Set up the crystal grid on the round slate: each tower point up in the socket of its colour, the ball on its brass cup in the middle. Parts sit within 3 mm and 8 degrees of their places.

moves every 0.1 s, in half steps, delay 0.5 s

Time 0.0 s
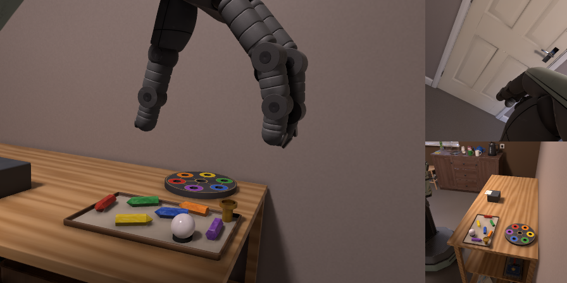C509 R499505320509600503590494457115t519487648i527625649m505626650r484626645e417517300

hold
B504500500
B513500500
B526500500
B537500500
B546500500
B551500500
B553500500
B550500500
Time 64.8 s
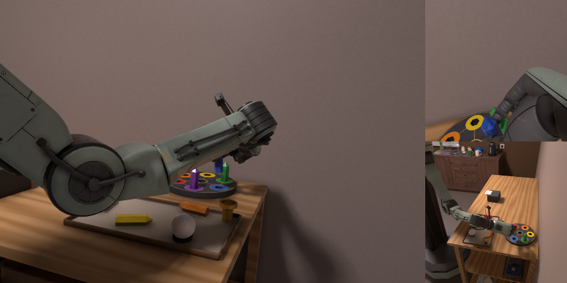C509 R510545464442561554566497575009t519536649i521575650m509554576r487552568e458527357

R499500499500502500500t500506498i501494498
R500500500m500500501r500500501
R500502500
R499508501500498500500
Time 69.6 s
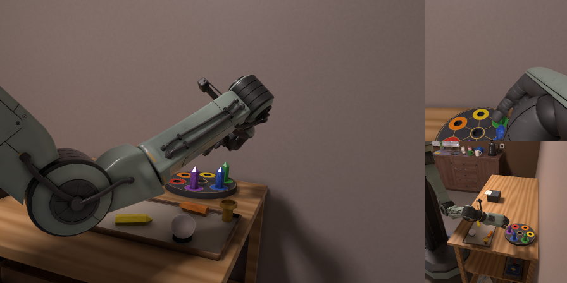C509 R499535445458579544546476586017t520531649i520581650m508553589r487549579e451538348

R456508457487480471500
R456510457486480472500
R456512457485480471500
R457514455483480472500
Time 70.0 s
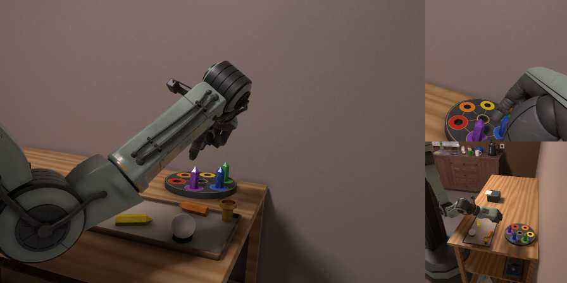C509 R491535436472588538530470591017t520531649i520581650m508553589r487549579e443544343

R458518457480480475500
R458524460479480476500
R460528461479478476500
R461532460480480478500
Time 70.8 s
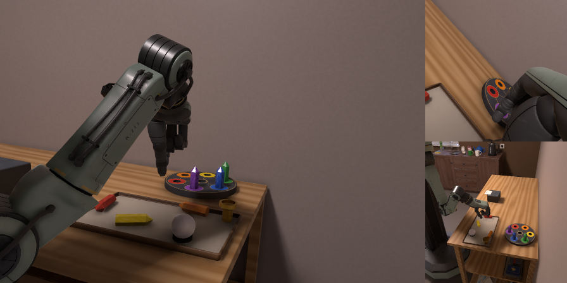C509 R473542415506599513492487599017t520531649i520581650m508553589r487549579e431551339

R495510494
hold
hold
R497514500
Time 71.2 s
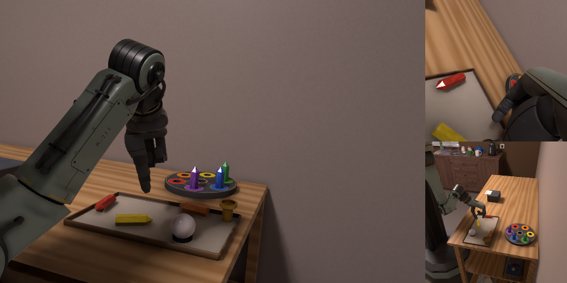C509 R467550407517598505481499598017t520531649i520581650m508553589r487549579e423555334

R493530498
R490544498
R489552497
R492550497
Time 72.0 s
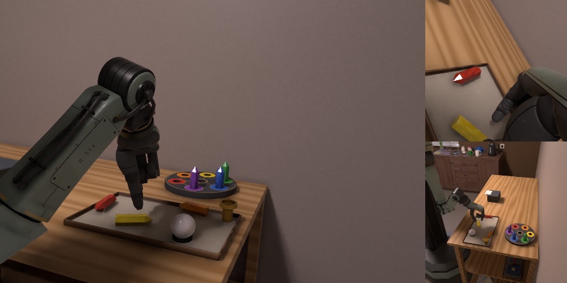C509 R464559405517599503481500598017t520531649i520581650m508553589r487549579e416557328

R500502500500498500500t500501500i500495500
Rt500501499i500497499
Rt500504498i500495498m500500497r500500497
R501504499500506506500t500505499m500500496
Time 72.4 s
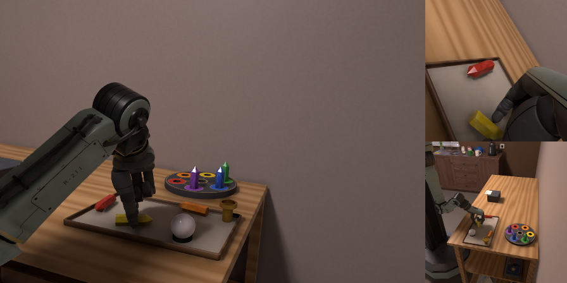C509 R463567405517599503480500598012t520534649i521578650m508553589r487549579e413558325

R503502500498512513500t500506499i501495499r500500496
R506502500495516518500m500500496r500500497
R507502502495520524500t501505499m500500496r500500497
R506502500496524525500r500501497
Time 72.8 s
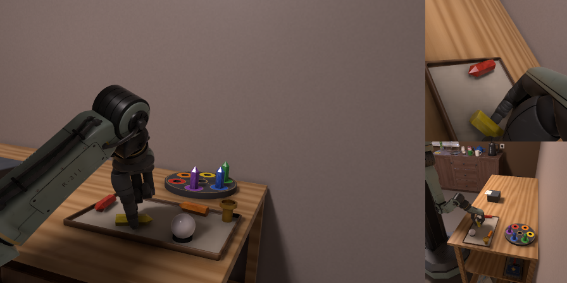C509 R463567405517598504480500598011t520535649i521576650m508553590r487549579e413558325

R506502500497524527500t502505499m500500496
R507502499499524525500
R507502499499524525500
R507502499500524527500
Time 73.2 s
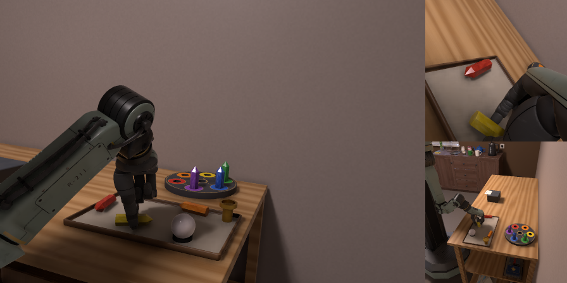C509 R463567405506600501489500599009t519536648i521576650m508553585r487549575e416557327

R506502497501524526500t502504499i500496499r500500499
R506502497504524526500t502505499
R506504497504524526500i500495499
R504504496504524526500i500496499
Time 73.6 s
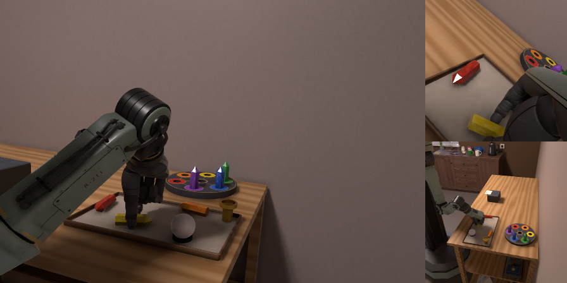C509 R463567405484599500510502600010t519536648i521576650m508553580r487550572e419557328

R504504496506524524500t500505499m500500501
R504506496507524523500
R503506494507522520500
R502504496506516516500t501505499
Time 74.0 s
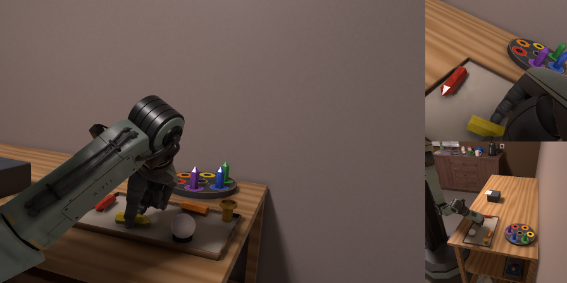C509 R464567405466594506525503597010t520535648i521576650m508553580r487550571e419557326

R501504499504510510500t501504499
R500502500501506504500t500501500i500499500
Rt500499500i500501500
Rt500499500
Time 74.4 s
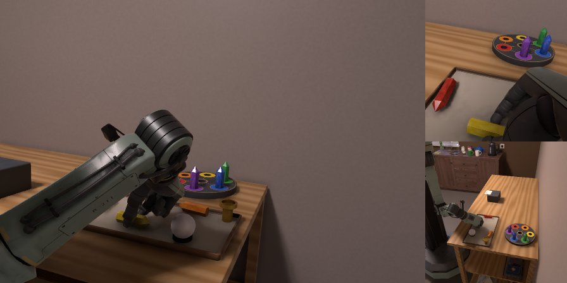C509 R464568404451585520543504590009t520536648i521576650m508553581r487550571e417558323

R500502500t500499500i499502500
Rt500498500
Rt500497500i499504500
Ri499505500
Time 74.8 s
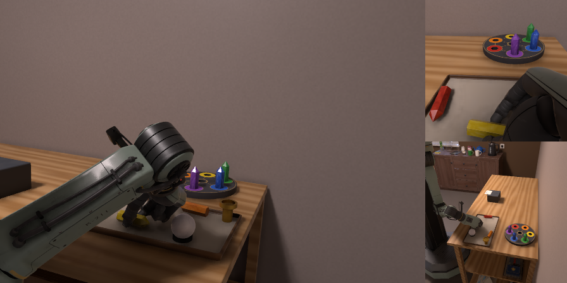C509 R464568404447582524548505588009t519536648i521575650m508553581r487550571e416558322

Ri499505500
Ri499505501
Ri499505501
hold
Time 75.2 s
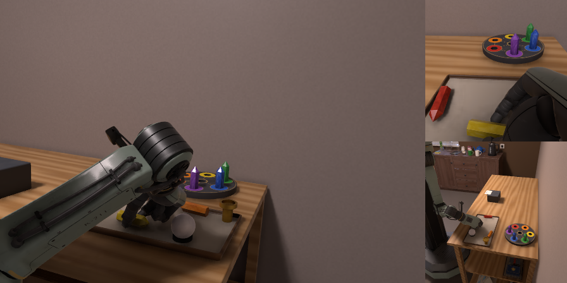C509 R464568404448582524548504588011t519534648i521576650m508553581r487550571e416558322

hold
R504502499500496500500
R509504498500492500500i499505501
R511506498500492500500
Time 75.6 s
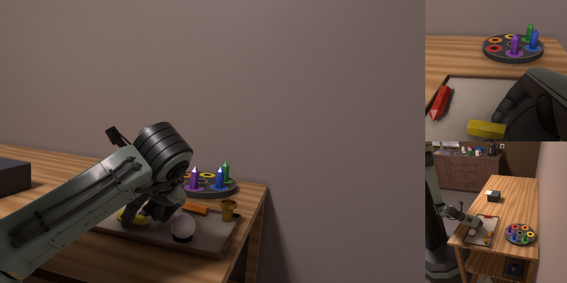C509 R464568404448582524548504588015t519532648i521578649m508553581r487550571e416558322

R509508498500494500500i499504501
hold
Rt500501500i499503501m500499509r500499508
R503508500497500500500t500504500i499497500
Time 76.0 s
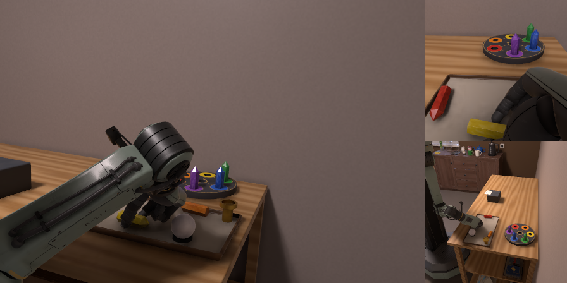C509 R465568404447582523546504589015t519532648i521580649m508553581r487550571e417558322

Rr500499507
Rt500504500i500496500
Rt500504500i500496500
Rt500504500
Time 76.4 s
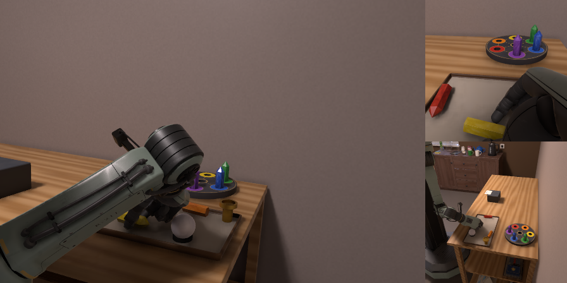C509 R466568403446581522542503591015t520532648i521580650m508553581r487550571e419557323

Rt499502499i499497499
R499508499t500509497i500490497m500500497r500500498
Rt501516495i502483495m500499496r500500496
Rt501517495i502482494
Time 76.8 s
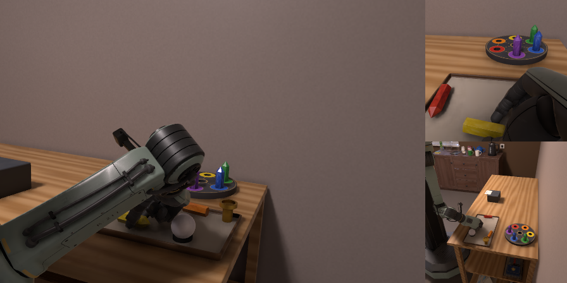C509 R466568404447582522542503591011t520535649i521578650m508552590r487548579e419557323

Rm500500496r500500496
Rt502517495i502482494m500500496r500500497
R499506499m500500496r500500497
Rm500500496r500500497
hold
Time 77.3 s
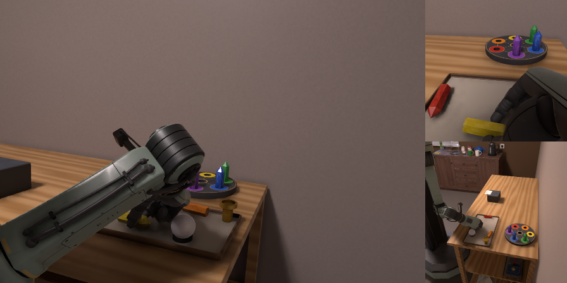C509 R466568404447582522542503590007t520538648i522576650m508551586r487548576e419557323

R499500499m500500496r500501497
R500492497
R501478499
R503462500t501511497i501489497m500501498r500501498
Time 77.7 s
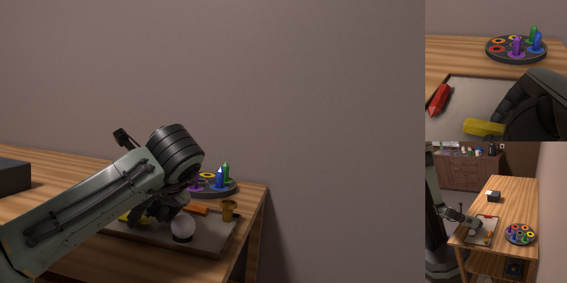C509 R466568404447582522542504590007t520538648i521576649m508552582r487548572e419557323

R504460499t501506499i501495499
R503466497m500502499r499501498
R501480499t501508498i501492498m500502499r499502499
Rt501510497i501490497
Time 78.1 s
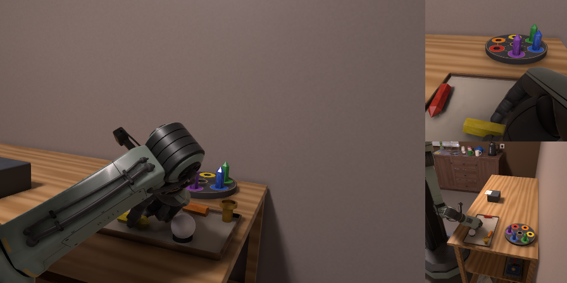C509 R466567403446582521543504590007t520538648i521575649m508552578r487549570e420557324

Rt501512496i501488496
Rt501514496i502486496
R500498503t502516495i503485495
R504486510t502515496i502486496
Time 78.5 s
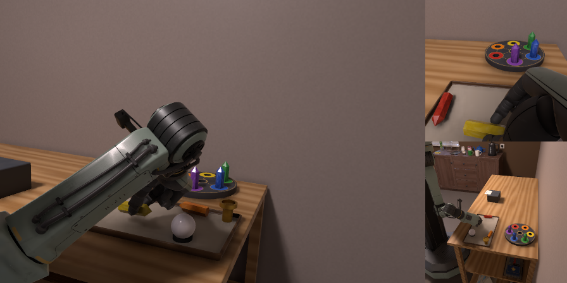C509 R467559403447582521543504590007t520538648i521575650m508553576r486550568e423556325

R507474520500498497500
R512458540498496489500t502514496i502487496
R517446560495496480500t502513496
R516450569496494471500
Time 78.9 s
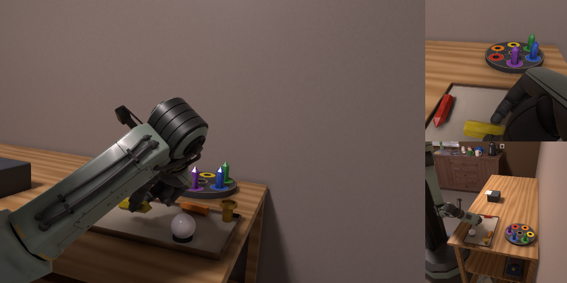C509 R467559403447582521542504590007t519538648i521575649m508554576r486552567e423556325

R516462572496492466500
R517474573495492464500t502512497i501488497
R519480575495492464500
R519486575495490464500
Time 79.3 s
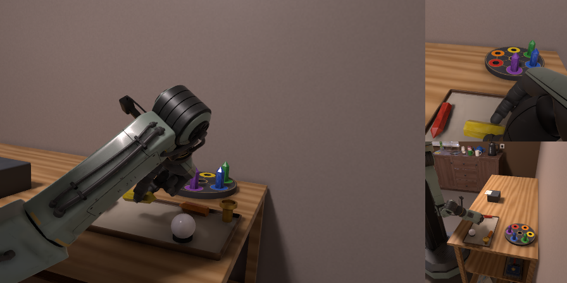C509 R470550412453586518541503591007t519538648i521575649m508554576r486552567e431553333

R519490575495490464500
R520492576496492463500
R519494575496492463500
R519494575496492463500
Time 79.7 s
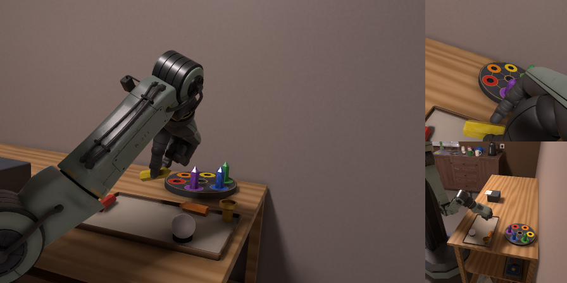C509 R474544426473596513535497594007t519538648i521575650m508554576r486552567e435547346

R520494576496492463500
R520496576496492463500
R519496575496490463500
R519496575496490463500
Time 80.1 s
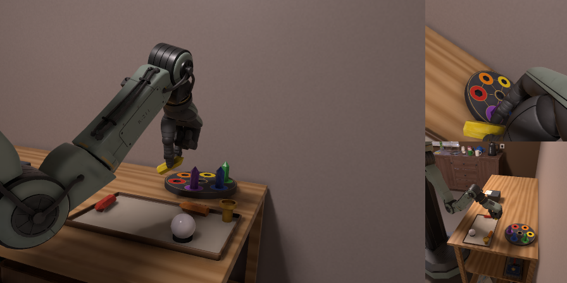C509 R480542443499600507527493596007t519538648i521575650m508554576r486552567e435542358

R519496575496492463500
R520498573496492463500
R522500575496490463500
R522502575496490463500
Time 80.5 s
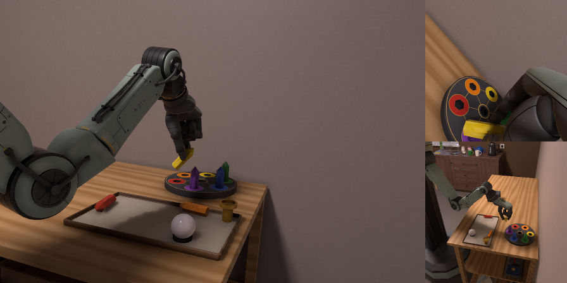C509 R485541459526597504518491598007t519538648i521575650m508554576r486552567e433536368

R520508573496490463500
R520522573498490464500
R519536569497490467500
R516550550498494477500
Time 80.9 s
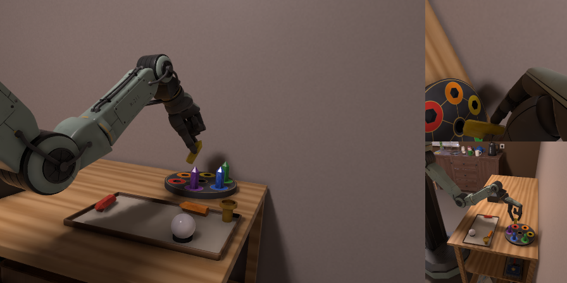C509 R491540479554584502508493599007t520538648i521575650m508554576r486552567e430530377

R510554532501496489500
R506544513
R504528502
R503516497t501510497i501490497
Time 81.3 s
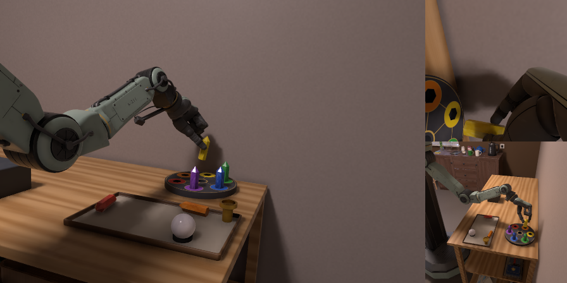C509 R496543495574568503499496600007t520538648i521575650m508554576r486552567e428523385

Rt501506498i501494498
Rt501505499i501495499
Rt501507498i501494498
R500502497t501510498i501492498
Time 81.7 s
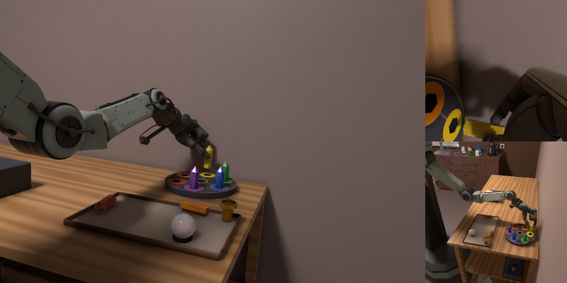C509 R498552500577564505497496600007t520538648i521575650m508554576r486552567e427521387

R500510497500500497500t501511497i502490497
R500518500499500496500t501512497i502489497
R500518500499502496500t501512496i502488496
R500512500t501513496i501487496
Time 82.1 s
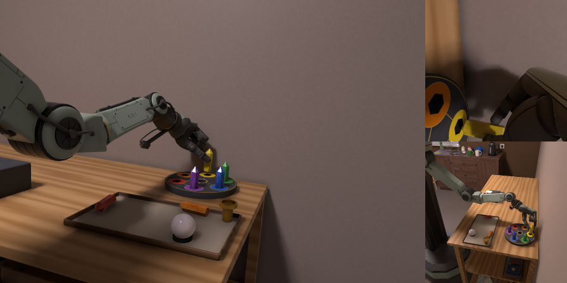C509 R498552499577564505497496600008t520537648i521575650m508554576r486552567e427522386

R500508500
R500506500
R500506500
R500506500
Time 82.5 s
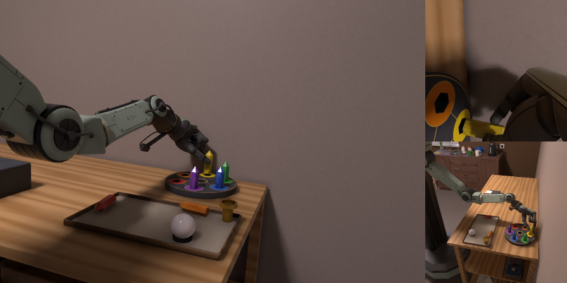C509 R498555499578562504497496600007t520538648i522575650m508554576r486552567e427522386

R500504500
hold
hold
R500504497
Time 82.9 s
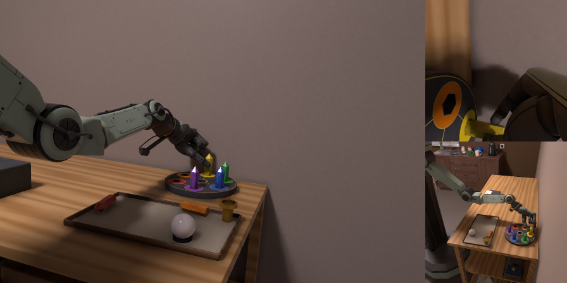C509 R498557499579562504498496600007t520538648i521574649m508554576r486552567e427522386

R500508497
R500508500
R500504500t500510498i501491498
Rt500503499i500497499
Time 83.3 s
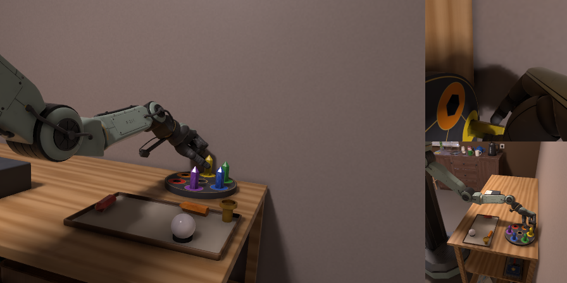C509 R498558499579562504498496600007t520538648i521574649m508554576r486552567e427522386

Rt501500500i500501500
Rt501499500
Rt501499500
Rt500499500i500501500
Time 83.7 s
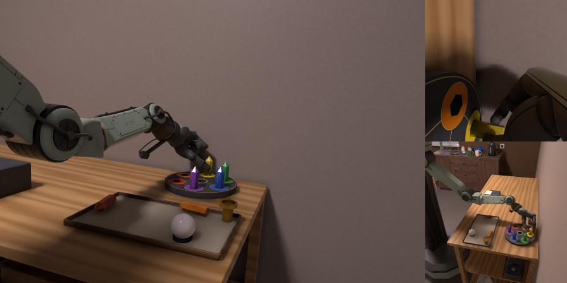C509 R498559499579562504498496600008t519538648i521575650m508554576r486552567e427522386

Rt500497500i499503500
Rt500496500i499503500
Rt500497500i500502500
Rt500498500i500501500m500499506r500498505
Rt500498500i500501500m500498509r501497508
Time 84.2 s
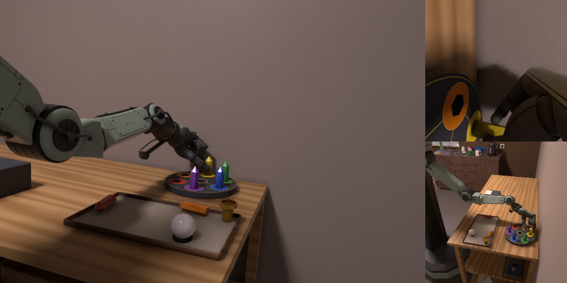C509 R498559499579562504498496600010t520536648i521577650m508554576r486552567e427522386

Rm500499510r501497508
R500498500i500501500r500499506
R499488501m499501504r500499505
R496476501m499500503
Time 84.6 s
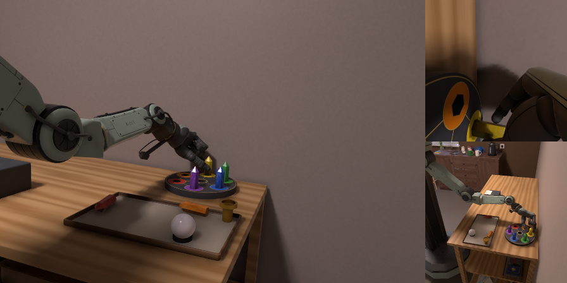C509 R498559499579562504498496600015t520533648i520580650m508554577r486551568e427522386

R492452497r500500502
R489432494m500500502
R485416484500504503500
R485410468500508506500t500501500i500499500
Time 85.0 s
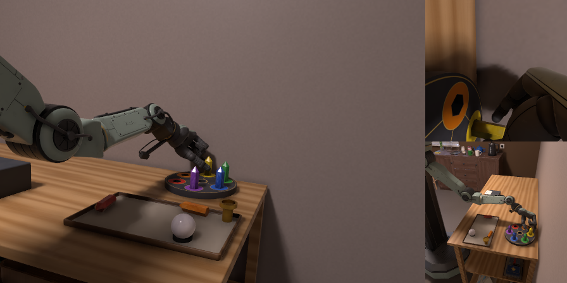C509 R498558499579562504498496600017t520531648i520581650m508553587r487548578e427522386

R486418448500512506500
R485434430500516508500t500505499i500495499m500500499r500500499
R486456416501518510500t500501500i500499500m500500501r500500501
R491474406500518508500r500500501
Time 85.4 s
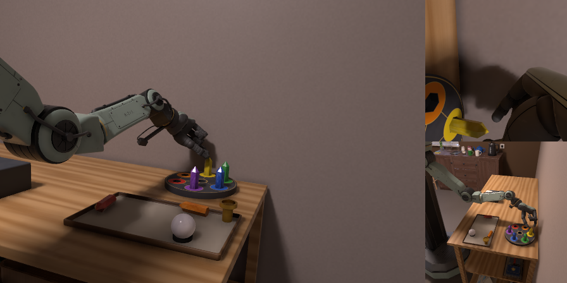C509 R496544497578562503499496600017t520531648i521581650m508553589r486548579e426523386

R494490401500520508500t500504499i500496499m500500499r500500499
R495502399498520510500t500499500i499500500m500500501r500500499
R495510399498520510500t500501500i500499500m500499500
R497516401498520510500t500504499i500496499m500500499r500500499
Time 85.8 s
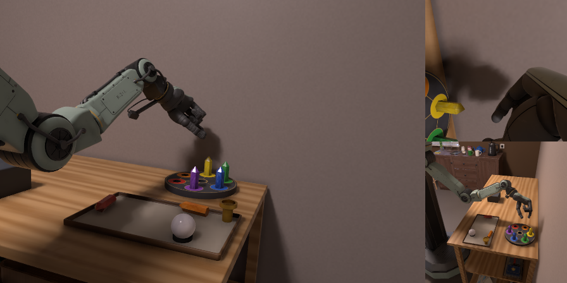C509 R492530482574567497509495599012t520534648i521579649m508553589r486548579e424528381

R495528402498518510500t501511498i502489498m500500496r500500496
R494540406498518510500t500498501i500501501m500501500r500500501
R494552416500520508500t500501500i500499500m500500501r500500501
R495558426500518508500t499493502i498507502m500500503r500500503
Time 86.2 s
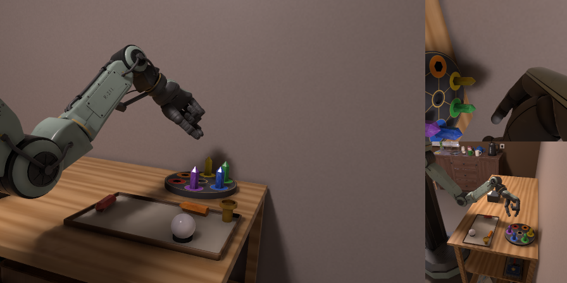C509 R490529460568572488522495597012t520534648i520578650m508552589r486548579e423537372

R497558443498512507500
R496552460498508504500
R497538476i500501500
R499522487
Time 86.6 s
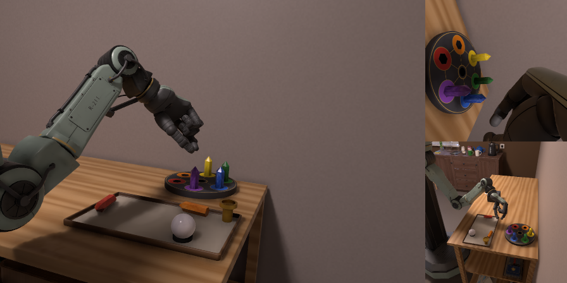C509 R488538439561577480535497594007t520538648i521575650m508553588r487548578e420546360

R500510494
hold
hold
R503514497
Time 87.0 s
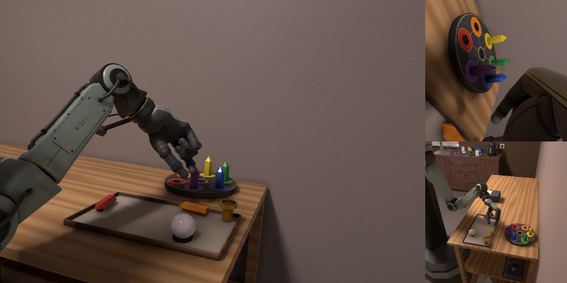C509 R487549429557579476541498591012t519534649i520578651m508552590r486548579e417551350

R509530495
R514544495
R516552494500498500500
R513548494
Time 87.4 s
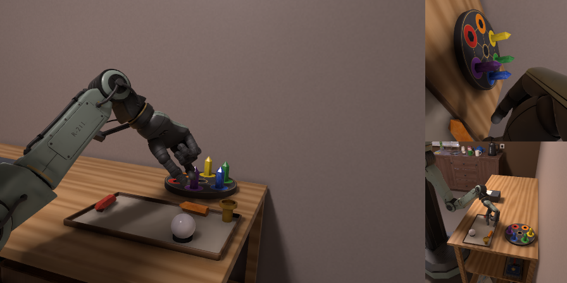C509 R488550429557579476541498591012t519534649i521578650m508552590r486548579e416551349

R509538495t500503500i500497500
R506526497t500506500i500494500
R504516499t501505499i501496499m500500499
Rt500501500i500498500m499500500
